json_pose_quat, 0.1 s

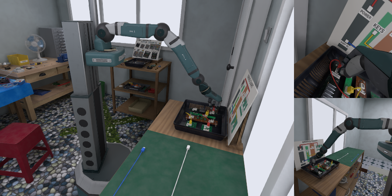R 769 -70 837, 10 15 -98, 94 -35 4, 1, tips 16 36 124, 16 59 126, 7 45 62. Base. Camera 376 -1080 1358, -4 91 -42, 100 6 2
{"arm": {"position": [0.769, -0.070, 0.837], "rotation": [0.034, -0.816, -0.570, -0.086], "gripper": 0.001, "thumb": [0.016, 0.036, 0.124], "index": [0.016, 0.059, 0.126], "middle": [0.007, 0.045, 0.062]}, "base": [0.000, 0.000, 0.000]}

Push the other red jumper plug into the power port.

{"arm": {"position": [0.770, -0.070, 0.834], "rotation": [0.034, -0.816, -0.570, -0.087], "gripper": 0.000, "thumb": [0.017, 0.046, 0.121], "index": [0.017, 0.049, 0.122]}}
